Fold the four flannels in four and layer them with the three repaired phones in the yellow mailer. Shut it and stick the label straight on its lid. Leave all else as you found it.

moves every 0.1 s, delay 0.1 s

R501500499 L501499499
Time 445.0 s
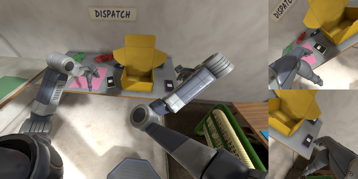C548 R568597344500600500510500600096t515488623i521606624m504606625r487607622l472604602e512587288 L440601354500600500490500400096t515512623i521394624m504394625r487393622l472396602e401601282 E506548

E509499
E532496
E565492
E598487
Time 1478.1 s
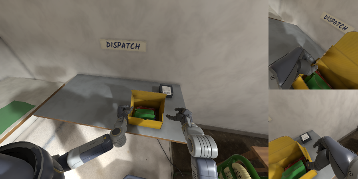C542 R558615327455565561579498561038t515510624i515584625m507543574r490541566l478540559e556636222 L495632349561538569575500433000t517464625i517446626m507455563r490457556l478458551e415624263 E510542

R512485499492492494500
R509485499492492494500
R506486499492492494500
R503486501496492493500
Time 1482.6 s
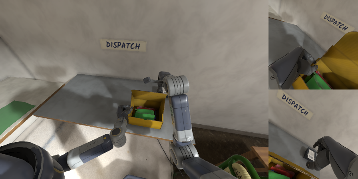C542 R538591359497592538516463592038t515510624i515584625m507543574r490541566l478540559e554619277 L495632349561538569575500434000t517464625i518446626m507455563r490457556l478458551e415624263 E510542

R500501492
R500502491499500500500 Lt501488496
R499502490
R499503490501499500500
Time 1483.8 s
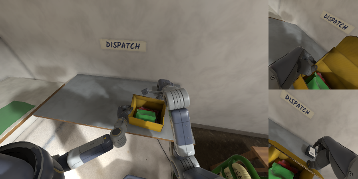C543 R536597349498592539515461591033t515515624i515584625m507543574r490541566l478540559e554626268 L495633349562539568574500433000t515464624i518447626m507455563r490457556l478458551e415624263 E510542

R499510494t500492500 Li501512496
R499512494499500500500t500490500 Lt503492498i500510497
R499512495t500488500 Lt504490497i501511496
R500512497499500500500t499487500 Lt504489497
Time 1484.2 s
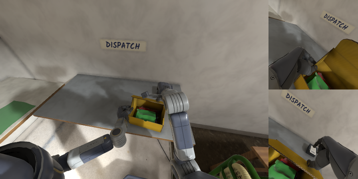C543 R536600347497592539515462591033t516516624i515584625m507543574r490541566l478540559e554627265 L495633349562539568574500433000t515464625i516448626m507455562r490457556l478458551e415624263 E510542

R500512498498500500500t499487500 Lt504488496
R500513499498500500500t500487500 Lt504486496i502511496
R500514500497500500500t500487500 Lt504485495i502512495
R500515500497500500500t500486500
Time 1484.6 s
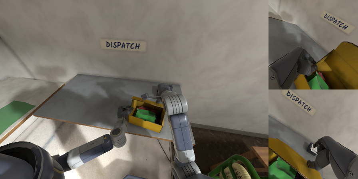C543 R536604347497593537515464592035t515514624i515584625m507543574r490541566l478540559e554628263 L495633349562539568574500433000t515464625i517449625m507455562r490457556l478458551e415624263 E510542

R500515501497500500500t500485500
R500515501496500501500 Lt505486496
R500514501496500501500t501486500
R500516502496500500500
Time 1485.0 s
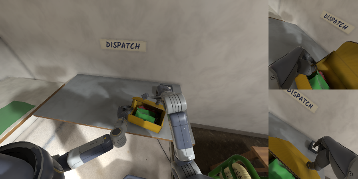C542 R536607348496595531516470594039t514509624i515584625m507543574r490541566l478540559e554628263 L495633349562539568574500433000t514464625i517450625m507455562r490457556l478458551e415624263 E510542

R501515504496500500500
R501515505497500500500t500495499
R501514504498500500500t500501500 Lt507486495i502511496
R502512504498501500500t500506500
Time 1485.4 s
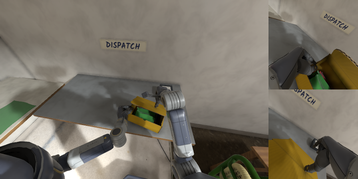C542 R536611349495597525515476596052t517496624i515584625m507543574r490541566l478540559e555627265 L495633349562539568574500433000t514464625i517449625m507455562r490457556l478458551e415624263 E510542

R502511504t499510501
R502510503500500499500t497513501
R501506501t498508500 Lt502488496i502513495
Rt498504500
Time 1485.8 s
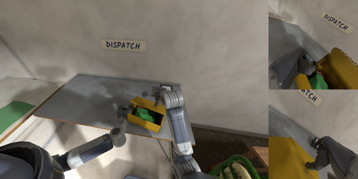C543 R536614350495597522516479596037t515511624i515584625m507543574r490541566l478540559e555627265 L495633349562539568574500433000t518462624i517448626m507455562r490457556l478458551e415624262 E510542

hold
R501501498t499497500
Rt500495500
Rt500493500
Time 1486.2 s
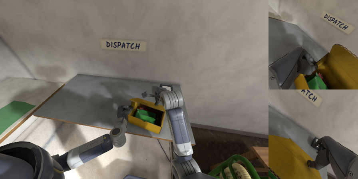C543 R536614350495597523516478596032t514516624i515584625m507543574r490541566l478540559e555627265 L495633349562539568574500433000t518462624i517448626m507455562r490457556l478458551e415624263 E510542

Rt500492500
Rt500491500
Rt500491500
Rt501491500
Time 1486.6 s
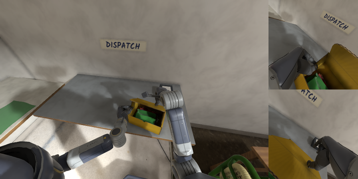C543 R536614350495597523516478596035t514513624i515584625m507543574r490541566l478540559e555628264 L495633349562539568574500433000t517462624i517448626m507455562r490457556l478458551e415624263 E510542

hold
Rt501490500
Lt500488496i502514494
Rt501490501
Rt501490501
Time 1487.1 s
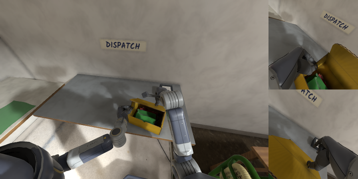C543 R536614350495597523516478596036t514512624i515584625m507543574r490541566l478540559e555628264 L495633349562539568574499433000t517462624i517448626m507455562r490457556l478458551e415624262 E510542

hold
Rt502490500
R500501498
R499497500501500501500
R498493501502500502500
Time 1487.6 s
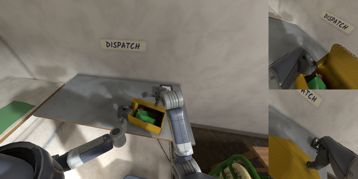C543 R536614350495597523516478596038t514511625i515584625m507543574r490541566l478540559e555627264 L495633349562539568574500433000t517462624i517449625m507455562r490457556l478458551e415624262 E510542

R497488502503501503500
R496484502504501504500 L500499499500501500500
R495483501504500505500t500503500 L500500499500502500500
R494484500504500505500t499507500 L500500499500504500500
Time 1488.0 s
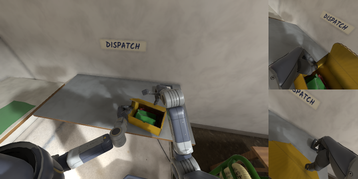C543 R535609352491596527518475595046t516502625i515584625m507543574r490541566l478540559e554626266 L495632349562539568574500432000t517462624i517449625m507455562r490457556l478458551e414624263 E510542

R492485498504501505500t499507500 L500499500500506500500
R490485497504501505500t499505500 L499499500501507500500
R489486496504500505500 L499499500501508500500
R487487495503500505500 L499499500500508500500e489493497
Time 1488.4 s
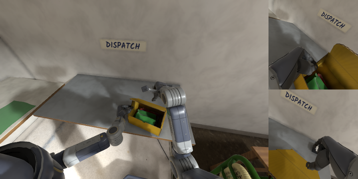C543 R531603352484593532520471594039t515509625i515584625m507543574r490541566l478540559e553625268 L495632349568539563568500427000t518463624i517449625m507455562r490457556l478458551e410621264 E510542

R485487494503500505500 L499499500500508500500t498488496i502513495
R484488492503500505500 L499499500501508499500e491494495
R483490491503500505500 L499499501501508499500e492495494
R484491490503500504500 L499499501500507500500e493495496
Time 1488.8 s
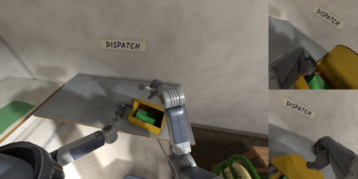C543 R523596349476590537523468592038t515510625i515584625m507543574r490541566l478540559e550625269 L495632350576538554558500418000t518464625i517449625m507455562r490457556l478458551e405617261 E510542

R486493491503500503500 L499498500500506500500
R490496494502501503500 L499498500500505500500e496497497
R495498496 Le499500497
L500499499
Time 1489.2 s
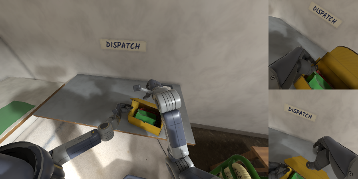C543 R517594347472587540525466591038t515510625i515584625m507543574r490541566l478540559e548625268 L494632350579538547551500414000t517465625i517449625m507455562r490457556l478458551e403616260 E510542

hold
hold
R499499497 Lt497485495i502513495
R496500495
R494501492499500500500
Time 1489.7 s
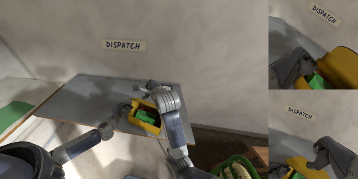C543 R517594346472587541525466591038t515510625i515584625m507543574r490541566l478540559e548625268 L494632350579538548552500414000t517465625i517449626m507455562r490457556l478458551e403616260 E510542

R494501491
R495502493
R497503495499500500500
R498505496
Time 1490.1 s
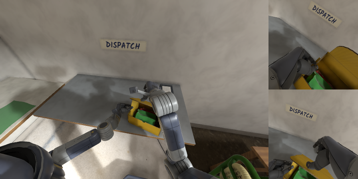C542 R514595344472588540525467591038t515510625i515584625m507543574r490541566l478540559e547626267 L494632350579538548552500414000t517465625i517449626m507455562r490457556l478458551e403616260 E510542

R499507497
R500509498
R500511498
R500511497
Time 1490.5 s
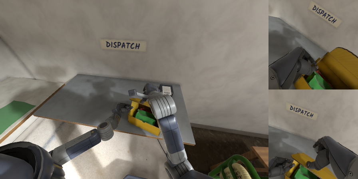C542 R514598343472588539525468591037t515512625i515584625m507543574r490541566l478540559e548627265 L494632350579538548552500414000t517465625i517449626m507455562r490457556l478458551e403616260 E510542

R500511497501500500500 Lt496485495
R499511496t499496499
R499510496501500500500
R499509496t499493500
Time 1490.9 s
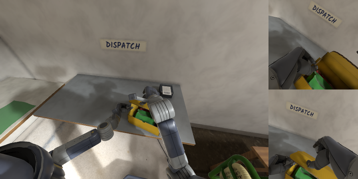C542 R513602342472587540525467591033t516515624i515584625m507543574r490541566l478540559e549629260 L494632350579538548552500414000t516465625i517448626m507455562r490457556l478458551e403616260 E510542

R499508497t498491500
R499506498
R500504498500500499500t497490500
R500503498
